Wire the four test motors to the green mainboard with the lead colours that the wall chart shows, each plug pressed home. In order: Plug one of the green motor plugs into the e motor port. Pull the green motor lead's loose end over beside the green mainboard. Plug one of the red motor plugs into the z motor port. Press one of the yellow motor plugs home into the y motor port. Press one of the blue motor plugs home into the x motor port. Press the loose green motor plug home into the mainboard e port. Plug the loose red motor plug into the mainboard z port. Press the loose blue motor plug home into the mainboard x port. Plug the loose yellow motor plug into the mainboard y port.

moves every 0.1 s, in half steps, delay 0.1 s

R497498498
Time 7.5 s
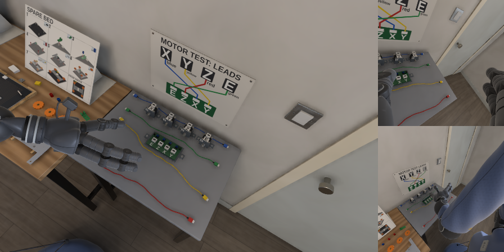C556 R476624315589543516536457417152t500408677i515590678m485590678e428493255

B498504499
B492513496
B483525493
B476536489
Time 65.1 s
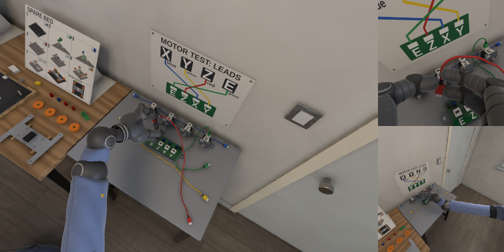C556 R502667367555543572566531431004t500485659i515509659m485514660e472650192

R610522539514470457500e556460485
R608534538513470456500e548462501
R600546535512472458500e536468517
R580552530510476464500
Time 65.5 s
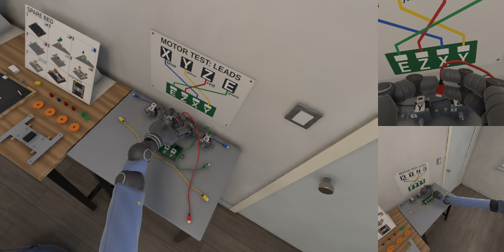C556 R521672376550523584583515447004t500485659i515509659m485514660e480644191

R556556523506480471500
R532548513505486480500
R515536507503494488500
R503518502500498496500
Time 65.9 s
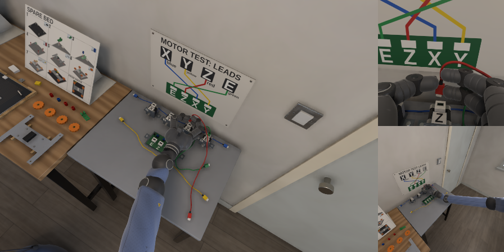C556 R532682380541510591591501458004t500485659i515509659m485514660e482642197

hold
hold
R498498499
hold
hold
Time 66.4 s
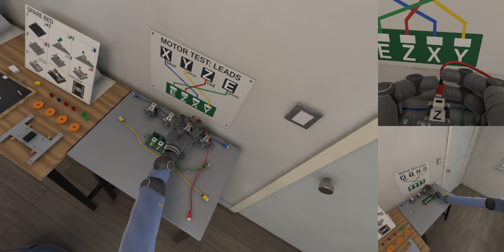C556 R533684381541510591591501459004t500485659i515509659m485514660e481642198

hold
R496498500499500497500
R496502500496500491500
R496506500497500486500
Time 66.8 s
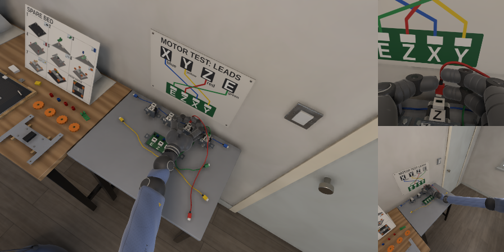C556 R532685381541510591591498459004t500485659i515509659m485514660e481642199

R497506498497500486500
R495504497496500491500e504496509
R497502498
R498502499
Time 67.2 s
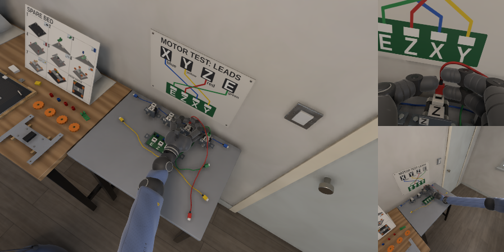C556 R532686381542509590591490459004t500485659i515509659m485514660e481642200

R498502499
R498500499
R498502499
hold
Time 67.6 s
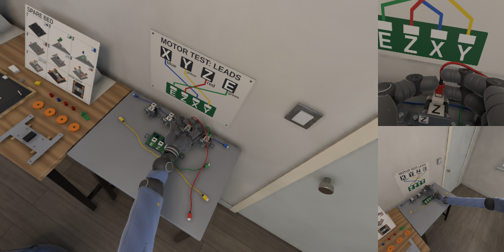C556 R532687381542509590591491459004t500485659i515508659m485514660e481642200

R496502500
R498496499
R498496499
hold
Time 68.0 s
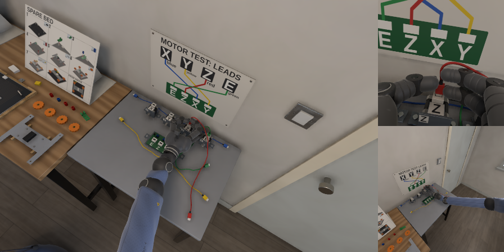C556 R532687381542509590591491459004t500485659i515508659m485514660e481642200

hold
hold
hold
R496498500t500507496i500496498m500493497
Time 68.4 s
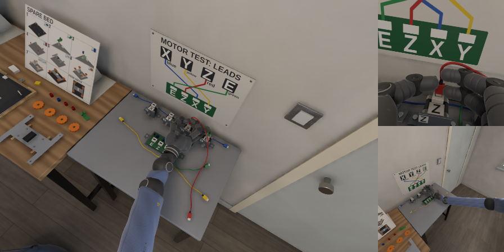C556 R532687381542509590591491459004t500485659i515508659m485514660e481642200

Rt500512493i500492496m500489495
R497502498t500518488i500487492m500484491
R498508499t500518488m500483491
R498512499t500519488i500488493m500482491
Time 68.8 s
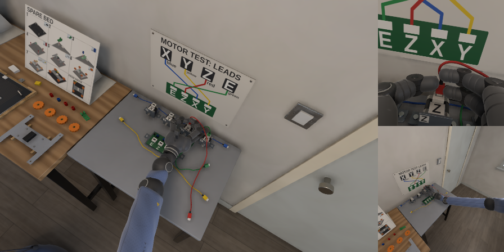C556 R532688381542509590591491459002t500485659i515505658m485514660e481642200

R498514499
R499518497
R501520498t500519487m500481490
R501520498
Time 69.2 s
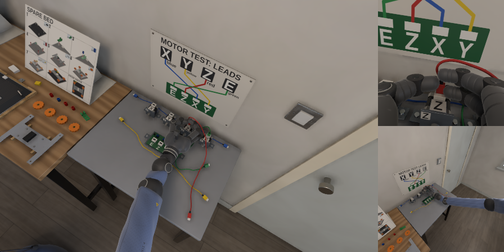C556 R532689381542508590591491459001t500486659i515504658m485515661e480643201

R500522500
R500526500
R500530500
R500530500
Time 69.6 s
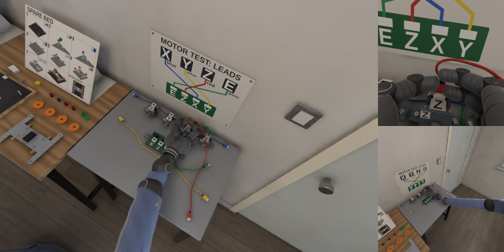C556 R532689381542508590591491459001t500486658i515504658m485515661e479644202

hold
hold
R500516500
R500504500t500519488
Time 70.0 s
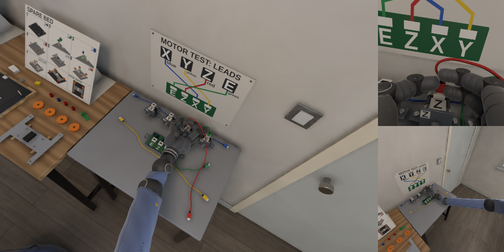C556 R532689381542508590591491459001t500486658i515504658m485515661e479644202

R500502500t500513492i500495496m500486493
R500502500499500497500t500502497i500506500m500496497
Rt500494500i500513501m500503499
Rt500493501i500513502m500505499
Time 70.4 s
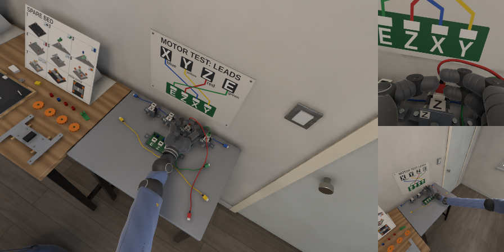C556 R532689381542509590591491459004t500485658i515508658m485515660e479643201

Rt500494501i500510502m500505500
Ri500504501m500505501
Rt500499500m500502501
Rt500501500m500500501
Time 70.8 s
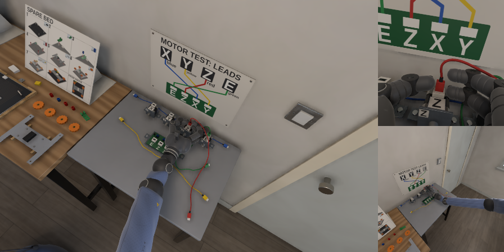C556 R532690381542509590591490459019t500478658i515519660m485520660e479643201

Rm500499500
hold
hold
hold
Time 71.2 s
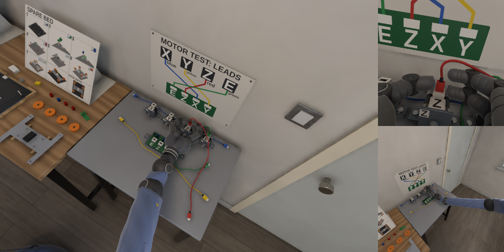C556 R532690381542508590591490459017t500480658i515519660m485519660e479643201

hold
hold
hold
hold
